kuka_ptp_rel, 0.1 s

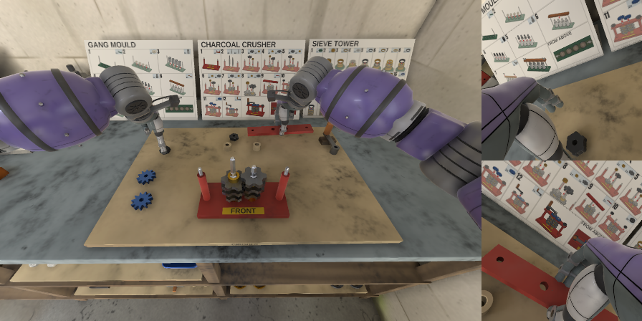R joints 108 32 -73 80 51 -72 48, 678 -137 72, 0 0 -100, 100 1 0, 34, tips 15 23 124, 23 72 125, 7 72 125, -10 42 56. L joints 116 50 -86 98 50 -80 77, 616 251 70, 0 0 -100, -90 -43 0, 96, tips 15 8 124, 24 -102 125, 7 -104 125, -10 -41 66. Torso joints 365. Base. Head 0 45. Camera 188 0 406, 71 0 -71, 0 -100 0

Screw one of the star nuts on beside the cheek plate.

R: PTP_REL {A1 0.40, A2 0.73, A3 0.46, A4 4.50, A5 -0.11, A6 -3.01, A7 2.67}
R: GRIP(19.8)
R: SET_middle({middle_x -0.5, middle_y 0.5, middle_z 1.1})
R: SET_ring({ring_x 0.0, ring_y 1.8, ring_z -0.5})
L: PTP_REL {A1 -0.06, A2 0.02, A3 -0.01, A4 0.02, A5 -0.04, A6 0.04, A7 0.03}
L: GRIP(75.0)
L: SET_thumb({thumb_x 0.1, thumb_y -5.1, thumb_z -0.8})
L: SET_index({index_x -0.1, index_y 3.4, index_z -0.5})
L: SET_middle({middle_x 0.0, middle_y 1.7, middle_z 0.0})
